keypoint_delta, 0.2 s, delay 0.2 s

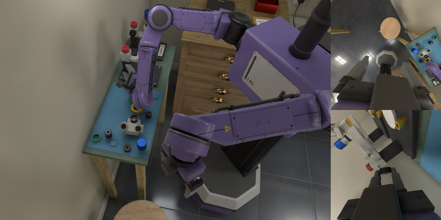R -124 899 818, -40 14 91, -33 90 -29, 33. L 69 607 216, 0 100 0, -53 0 85, 94. Camera 1012, 5 83 55, 100 -6 0

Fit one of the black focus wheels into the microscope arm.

R503501517450482472476472491 L500500500
